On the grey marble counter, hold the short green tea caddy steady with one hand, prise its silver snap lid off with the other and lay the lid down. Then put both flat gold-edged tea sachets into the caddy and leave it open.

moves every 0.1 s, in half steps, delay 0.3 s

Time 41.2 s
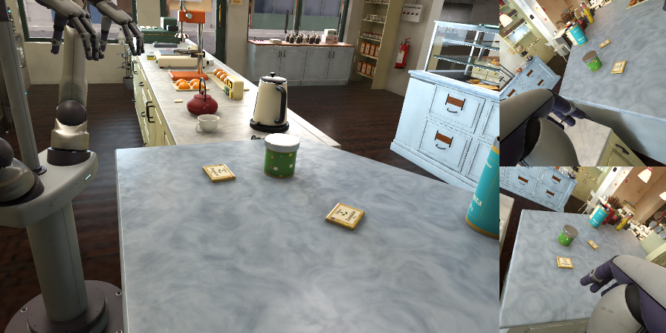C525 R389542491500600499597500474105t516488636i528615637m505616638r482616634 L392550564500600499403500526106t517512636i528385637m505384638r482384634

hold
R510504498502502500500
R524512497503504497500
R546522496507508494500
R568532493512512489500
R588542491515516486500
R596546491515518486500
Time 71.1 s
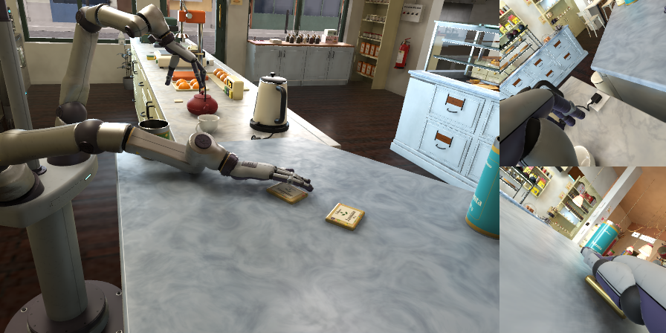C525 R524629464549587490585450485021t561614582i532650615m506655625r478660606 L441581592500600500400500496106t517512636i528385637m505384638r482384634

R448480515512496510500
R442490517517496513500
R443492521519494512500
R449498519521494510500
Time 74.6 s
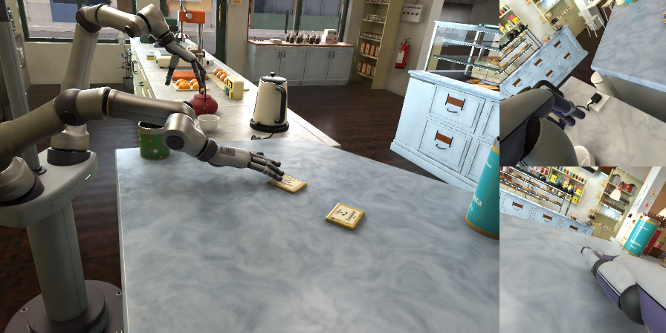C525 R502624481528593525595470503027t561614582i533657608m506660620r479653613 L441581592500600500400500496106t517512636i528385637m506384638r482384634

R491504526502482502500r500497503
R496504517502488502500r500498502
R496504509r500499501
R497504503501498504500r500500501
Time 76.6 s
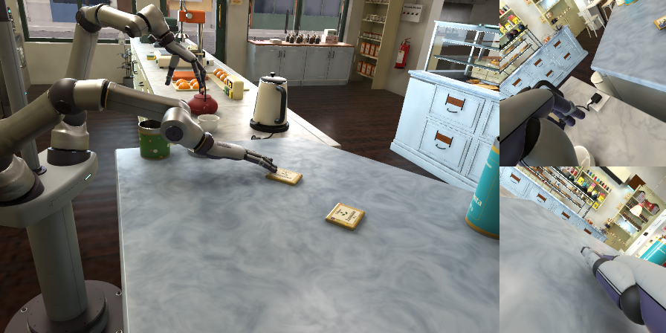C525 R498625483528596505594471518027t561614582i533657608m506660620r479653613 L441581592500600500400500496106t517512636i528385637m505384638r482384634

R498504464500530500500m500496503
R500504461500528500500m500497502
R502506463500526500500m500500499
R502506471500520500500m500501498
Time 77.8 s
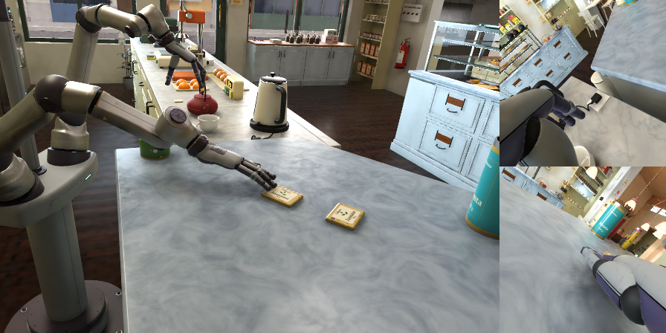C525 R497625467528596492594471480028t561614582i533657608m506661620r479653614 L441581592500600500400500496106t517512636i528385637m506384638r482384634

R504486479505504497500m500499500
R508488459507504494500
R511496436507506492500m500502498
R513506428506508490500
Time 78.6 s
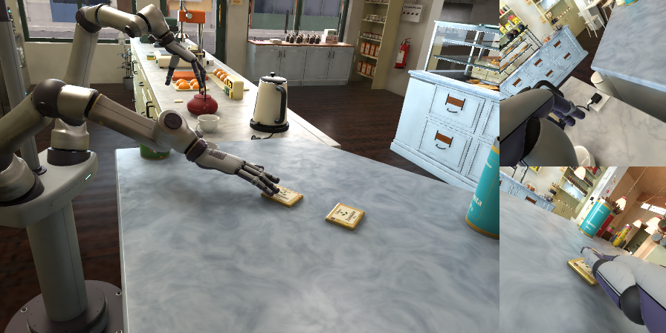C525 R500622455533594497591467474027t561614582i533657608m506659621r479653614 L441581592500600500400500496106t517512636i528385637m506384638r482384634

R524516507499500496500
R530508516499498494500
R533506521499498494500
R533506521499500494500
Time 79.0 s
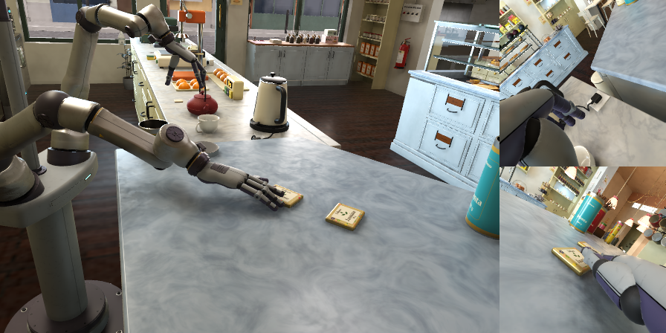C525 R504628448536593495588464470027t561614582i533657608m506659621r479653614 L441581592500600500400500496106t517512636i528385637m505384638r482384634

R534504523499498494500
R532504524499496496500
R528502527499496496500
R524500527497496497500
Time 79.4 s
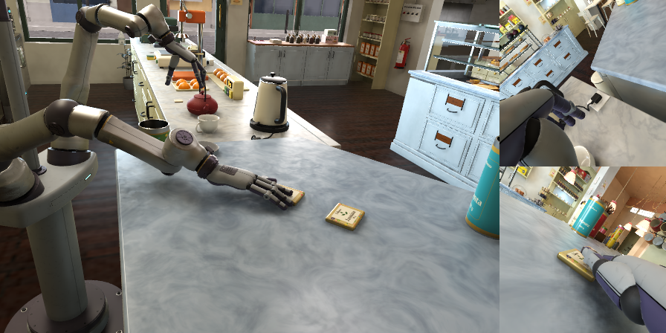C525 R511629452540592495587460471027t561614582i533657608m506659621r479653614 L441581592500600500400500496106t517512636i528385637m505384638r482384634

R518496519
R511490514
R500480508498498500500
R484478510497498503500
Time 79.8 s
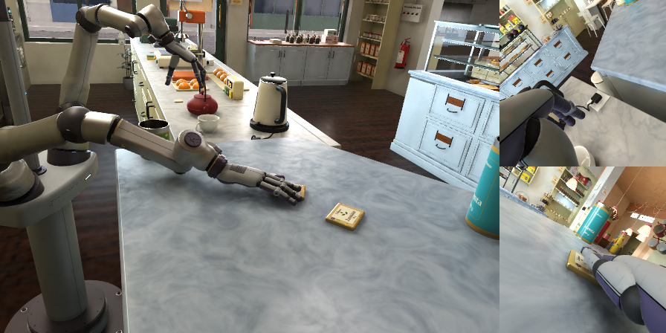C525 R516630457542591495587458474027t561614582i533657608m506659621r479653614 L441581592500600500400500496106t517512636i528385637m506384638r482384634

R464478522495496507500
R450482535496496509500
R443488541496494511500
R443492539499494513500
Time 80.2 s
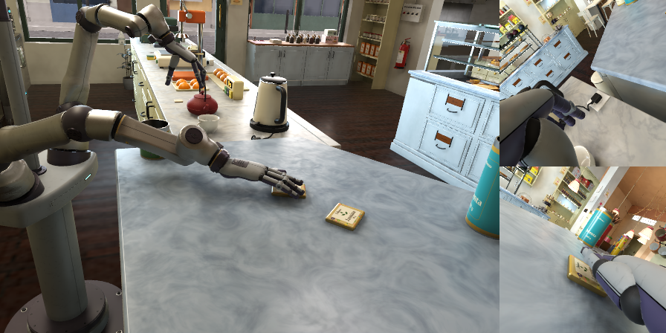C525 R515626460541591494588459476027t561614582i533657608m506659621r479653614 L441581592500600500400500496106t517512636i528385637m506384638r482384634

R455496530500496510500
R474500520499498506500
R488500511
hold
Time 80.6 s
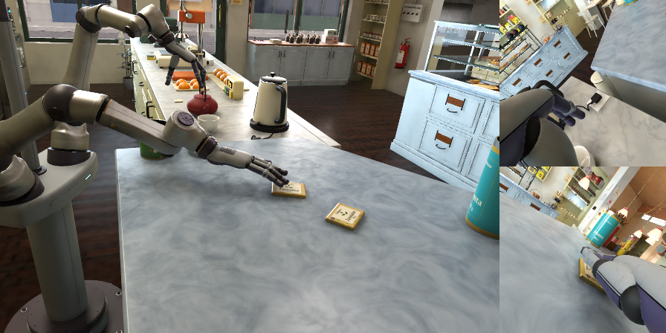C525 R505623468535593493591464480027t561614582i533657608m505659621r479653614 L441581592500600500400500496106t517512636i528385637m505384638r482384634

hold
hold
R500504498
R498510498500500498500
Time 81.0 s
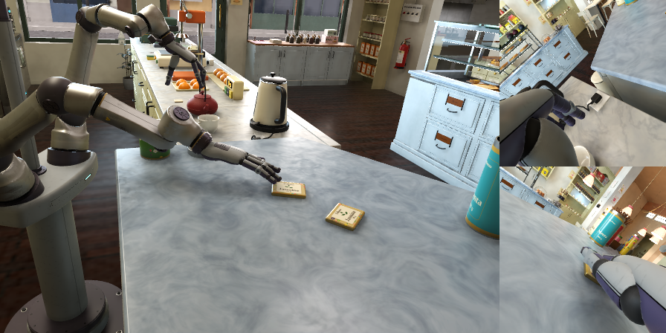C525 R501623470533594493592467481027t561614582i533657608m505659621r479653614 L441581592500600500400500496106t517512636i528385637m505384638r482384634

R498514498
R498516498500500498500
R502516498
R503514497
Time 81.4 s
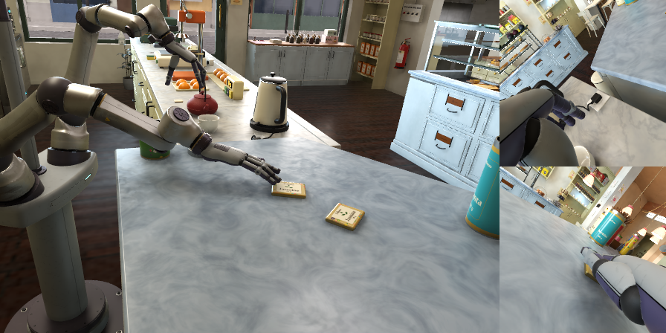C525 R501624470533594493592466481027t561614582i533657608m505659621r479653614 L441581592500600500400500496106t517512636i528385637m505384638r482384634

R512508499502498498500
R522506497501498496500
R532506495499500496500m500497503
R538508494499500496500m500496504
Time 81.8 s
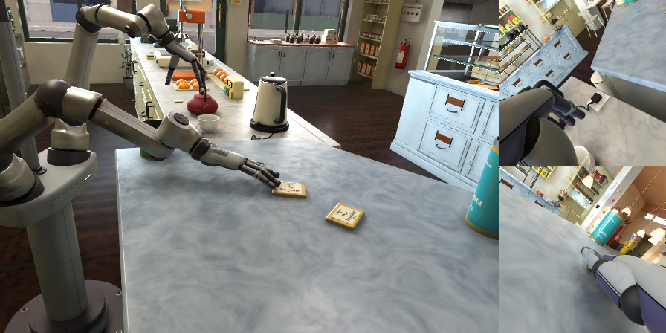C525 R501627470534594493592465481027t561614582i533657608m506660620r479653614 L441581592500600500400500496106t517512636i528385637m506384638r482384634

R538508494499500494500m500495505
R538508494499500494500m500495505
R538508494499500494500m500495505
R536510494499500494500m500495504
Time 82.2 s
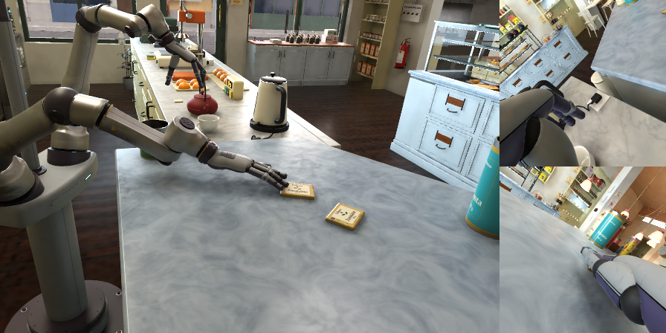C525 R508627469537592493591462482027t561614582i533657608m506660620r479653614 L441581592500600500400500496106t517512636i528385637m506384638r482384634

R531510493499500494500m500499500
R532512495499500496500m500503496
R528510496499500496500m500504495
R524506497499500496500
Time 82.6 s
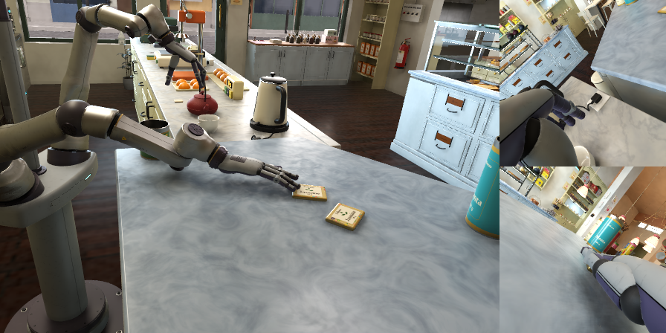C525 R516628467542590492589457483026t561614582i533657608m506659623r479653614 L441581592500600500400500496106t517512636i528385637m505384638r482384634

R519502494499500496500m500499500
R518504498m500498502
R514502499500500498500m500498503
R510502500m500498503
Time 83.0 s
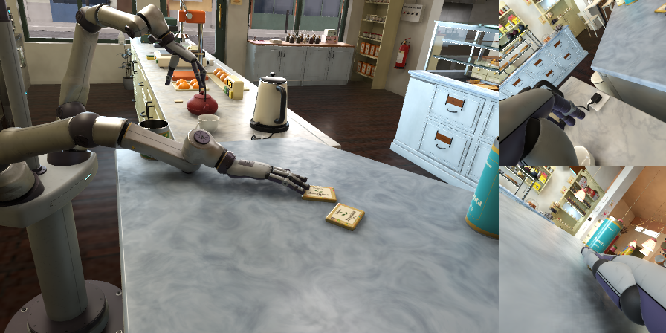C525 R522630466545589491587454483028t561614582i533657608m505662618r479653614 L441581592500600500400500496106t517512636i528385637m506384638r482384634

R504502499m500496505
Rm500494506
Rm500493506
Rm500493505
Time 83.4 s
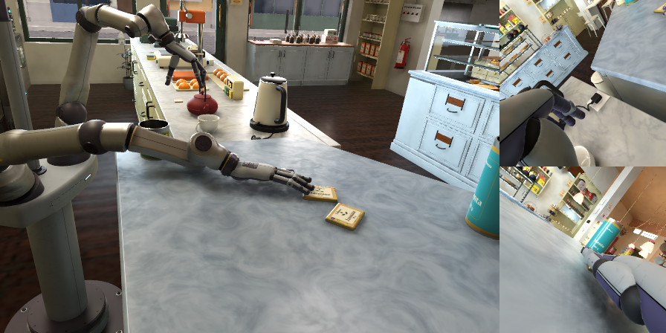C525 R525630466547588491586452483028t561614582i533657608m506661619r479653614 L441581592500600500400500496106t517512636i528385637m505384638r482384634

R500504500500500500500m500496503
R500502498m500498501
R498498498500500498500
R494492499m500499500
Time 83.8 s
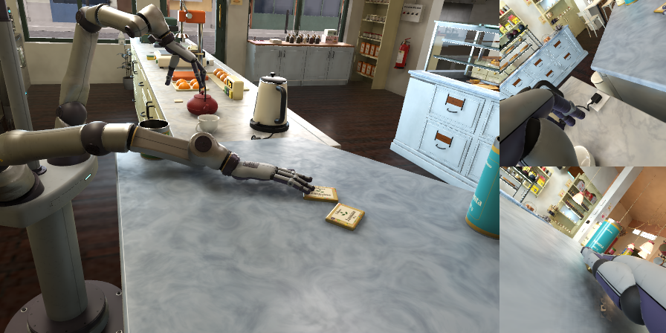C525 R525630466548587491586451483027t561614582i533657608m505659622r479653614 L441581592500600500400500496106t517512636i528385637m506384638r482384634

R487492505500500498500m500501499
R483496508500500500500m500502498
R483504506500500502500m500502499
R491506504503498503500
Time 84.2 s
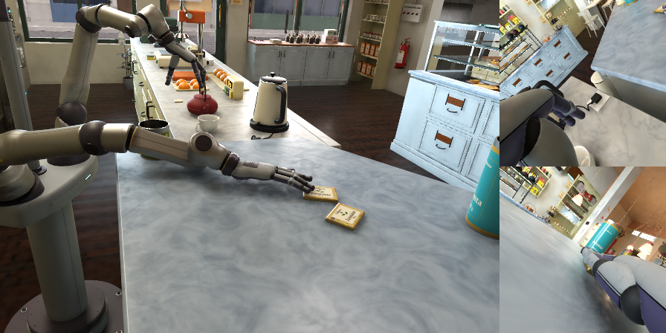C525 R525629465549587491585451484026t561614582i533657608m505657622r479653614 L441581592500600500400500496106t517512636i528385637m505384638r482384634

R494508501503498505500
R498506502
R502504500m500498501
R504504499m500497502
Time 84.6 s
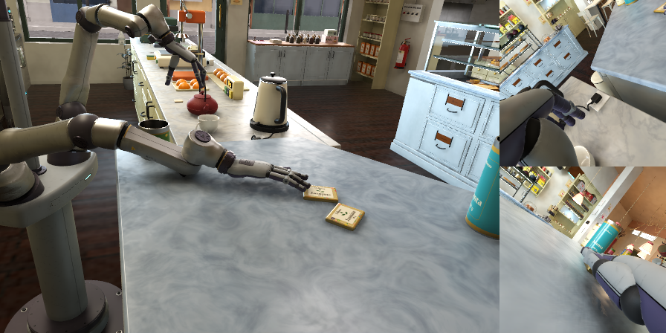C525 R522630467547588491586452484027t561614582i533657608m506660621r479653614 L441581592500600500400500496106t517512636i528385637m506384638r482384634

R506504499m500496503
R507504496500502498500m500495504
R509504496m500494505
R509506496m500495505
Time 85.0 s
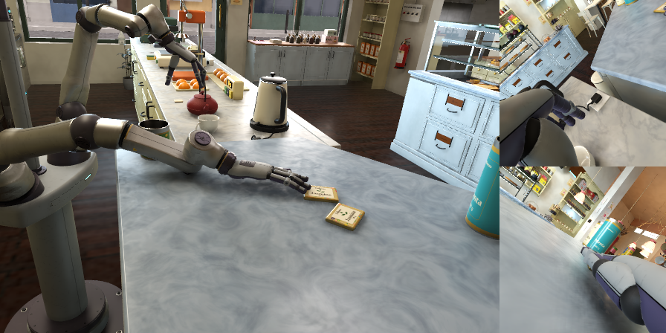C525 R523630467546588492587453484027t561614582i533657608m505660620r479653614 L441581592500600500400500496106t517512636i528385637m506384638r482384634

R508506498500500500500
R505506497m500496504
Rm500497503
R500506500500500502500m500498502
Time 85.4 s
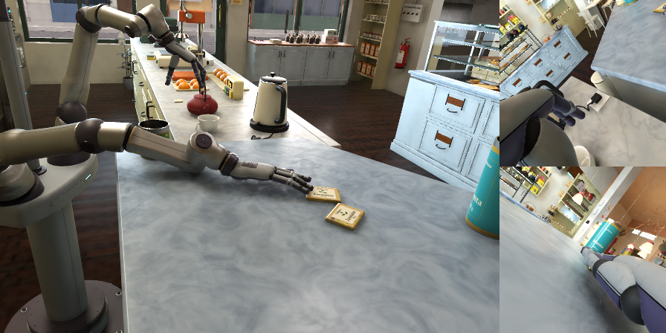C525 R525630466548587491586451483026t561614582i533657608m506659622r479653614 L441581592500600500400500496106t517512636i528385637m506384638r482384634

Rm500498501
Rm500499500
Rm500501499
Rm500499500
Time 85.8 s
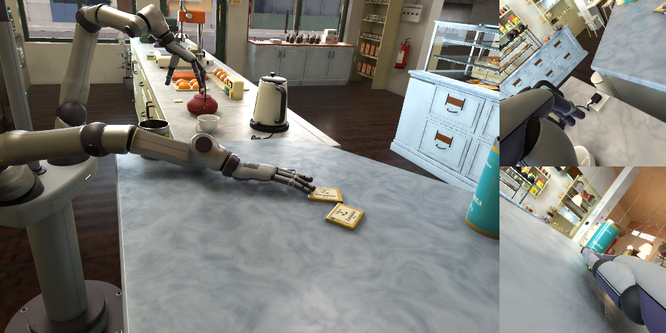C525 R526630465549587491585450483027t561614582i533657608m506659622r479653614 L441581592500600500400500496106t517512636i528385637m505384638r482384634

R498502498m500498501
R497500497m500496502
R496500493m500495504
R495502489500502502500m500494506
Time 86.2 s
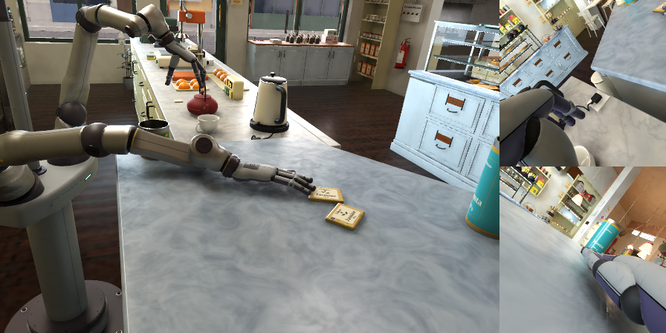C525 R526631465549587491585451483028t561614582i533657608m506661619r479653614 L441581592500600500400500496106t517512636i528385637m505384638r482384634

R494502489m500496505
R492502490500502502500
R488502490m500496504
R486502493500502502500
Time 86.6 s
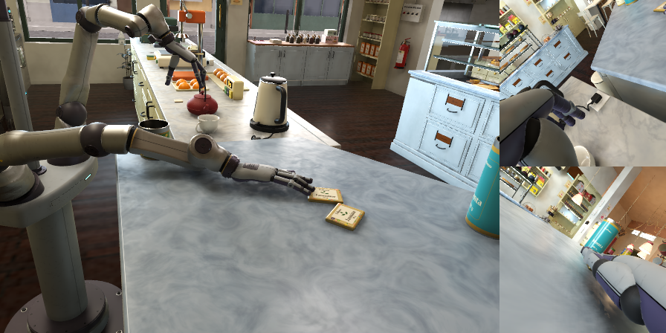C525 R525630464548587491585451483027t561614582i533657608m505660620r479653614 L441581592500600500400500496106t517512636i528385637m506384638r482384634

R487502495501502504500
R487502495m500495504
R489502496m500497502
R491502496m500498501
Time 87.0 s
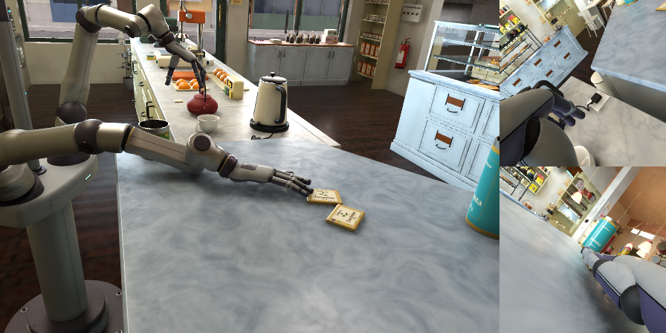C525 R523630462547588490586452482027t561614582i533657608m506660621r479653614 L441581592500600500400500496106t517512636i528385637m505384638r482384634

Rm500500499
Rm500499500
Rm500498501
Rm500497503
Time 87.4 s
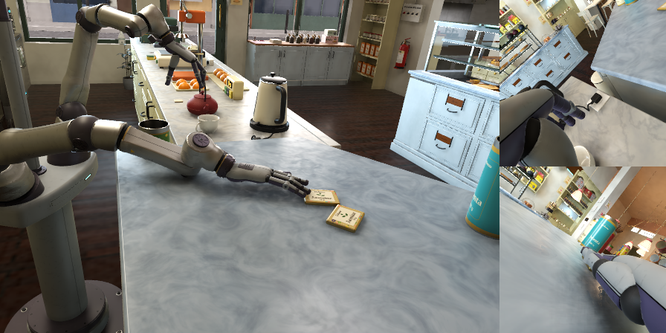C525 R522630461546588490586452482027t561614582i533657608m506660621r479653614 L441581592500600500400500496106t517512636i528385637m506384638r482384634

Rm500496505
hold
R500496500500502500500m500495505
R500492500499502496500m500495505
R498490492501502494500m500496503
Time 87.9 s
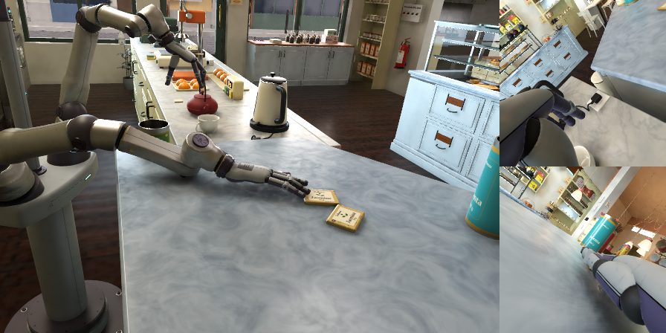C525 R521630461546588490586453482027t561614582i533657608m506660620r479653614 L441581592500600500400500496106t517512636i528385637m506384638r482384634

R494492475503502495500m500502497
R493494460505504495500m500504495
R497500447507508496500m500504496
R501504449508508498500m500501499
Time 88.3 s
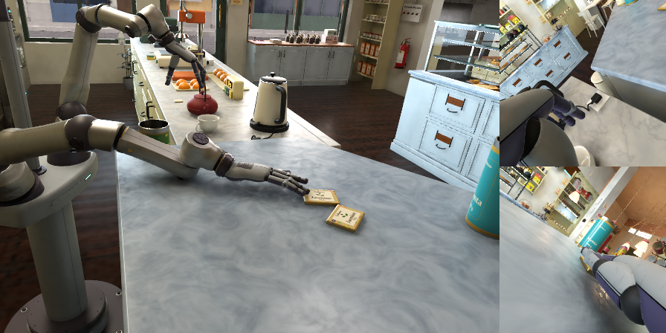C525 R522628460549587489585450481025t561614582i533657608m506656625r479653614 L441581592500600500400500496106t517512636i528385637m505384638r482384634

R505510466507504503500
R504514483505502505500
R507514505
R506510519501496504500
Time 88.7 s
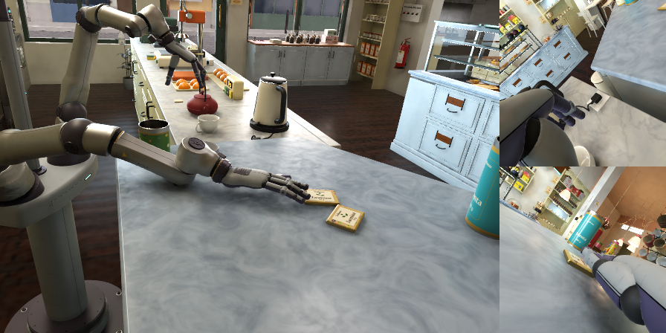C525 R521628450550586491582449474027t561614582i533657608m506660621r479653614 L441581592500600500400500496106t517512636i528385637m506384638r482384634

R500504529501496504500
R497498533501496504500
R493498532499496504500
R490498531499496504500
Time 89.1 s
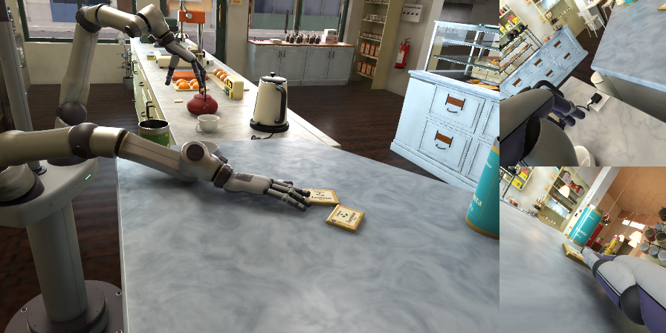C525 R522631450549587494583452474027t561614582i533657608m505659621r479653614 L441581592500600500400500496106t517512636i528385637m506384638r482384634

R492496530500496502500
R494498530502496502500
R495498526500496502500
R496498517
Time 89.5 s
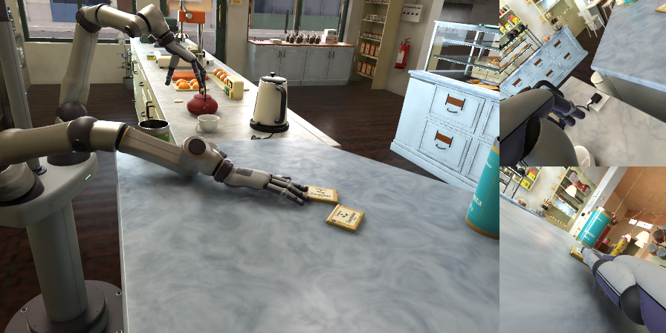C525 R520631457546589495586454476027t561614582i533657608m505659621r479653614 L441581592500600500400500496106t517512636i528385637m506384638r482384634

hold
R499494496499500496500
R501486494494500493500
R503486503490500494500
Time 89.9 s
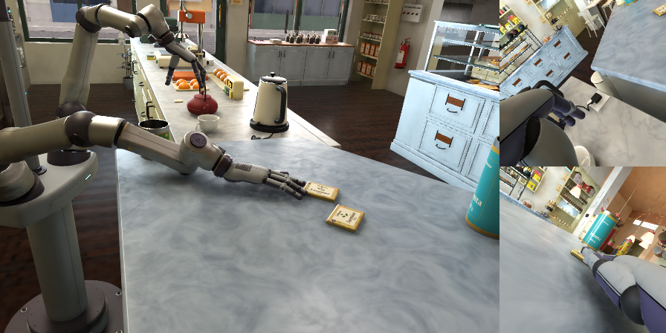C525 R520630463545589496587456478027t561614582i533657608m506659621r479653614 L441581592500600500400500496106t517512636i528385637m505384638r482384634

R507494521491496496500
R508502527494494499500
R504502520
R503500512
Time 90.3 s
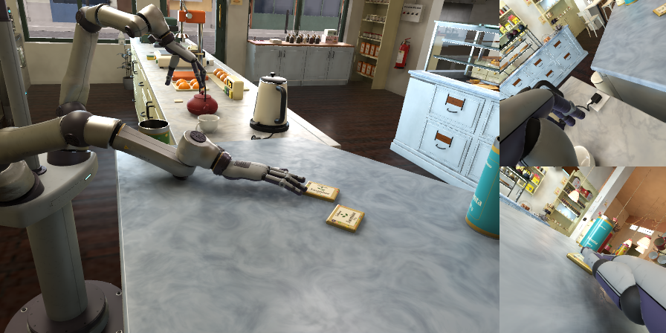C525 R520628462548587492585452480027t561614582i533657608m506659621r479653614 L441581592500600500400500496106t517512636i528385637m505384638r482384634

R501500504
hold
hold
R501502496
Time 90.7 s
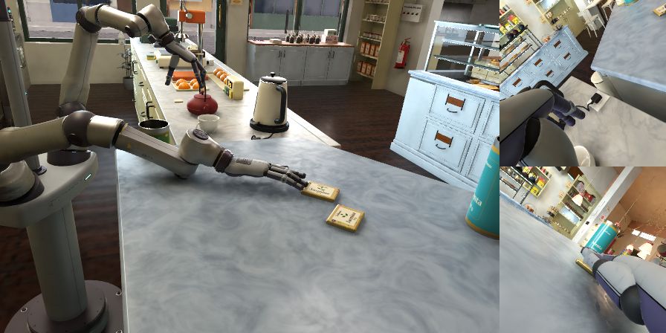C525 R521628467548587491586451483027t561614582i533657608m505659621r479653614 L441581592500600500400500496106t517512636i528385637m505384638r482384634

R503506493498500502500
R501510494499500506500
R498514500502500508500
R500512500
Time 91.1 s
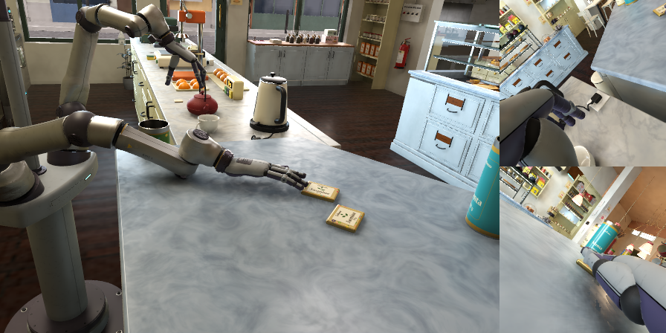C525 R521628466548587491586451484027t561614582i533657608m505659621r479653614 L441581592500600500400500496106t517512636i528385637m505384638r482384634

R503510497m500498502
R507508492m500495505
R510506490500502500500
R512508489m500494506
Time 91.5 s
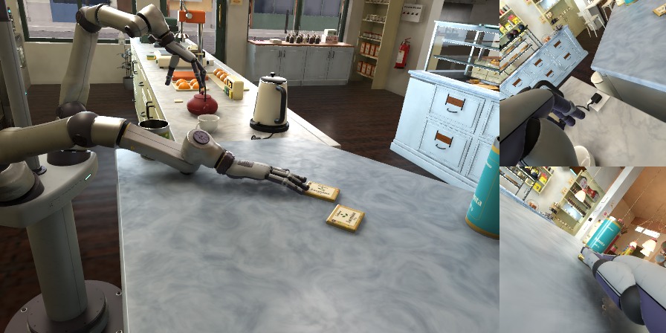C525 R521630466545589492587454483028t561614582i533657608m506662619r479653614 L441581592500600500400500496106t517512636i528385637m505384638r482384634

R510508490500502500500m500492507
R508508490500502500500m500491508
R505510493m500490508
R502510498m500492506
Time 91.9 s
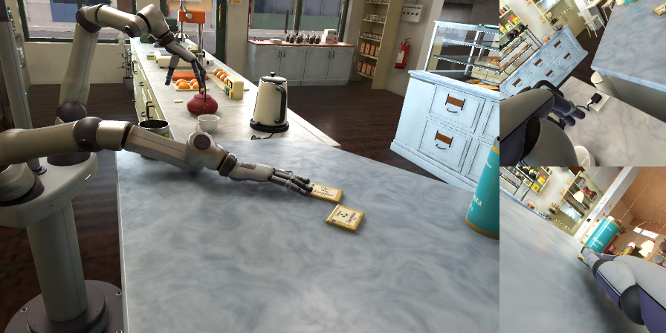C525 R524630464547588491586453483028t561614582i533657608m505661620r479653614 L441581592500600500400500496106t517512636i528385637m506384638r482384634

Rm500495504
R498512500m500497502
Rm500497501
Rm500498501
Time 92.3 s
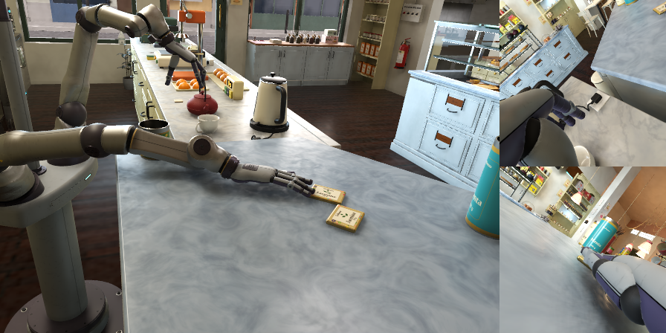C525 R525630462548587491585451483026t561614582i533657608m505659622r479653614 L441581592500600500400500496106t517512636i528385637m505384638r482384634

Rm500496503
R496506499m500495505
R496506493m500494506
R495506487501502504500m500495505
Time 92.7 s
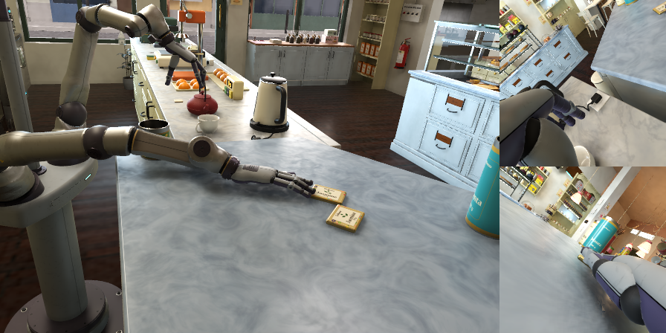C525 R525631462548587490585451482027t561614582i533657608m506661619r479653614 L441581592500600500400500496106t517512636i528385637m505384638r482384634

R492504481501504504500m500494506
R488504484501504504500m500493507
R485504487501504506500m500491507
R481506490m500492506
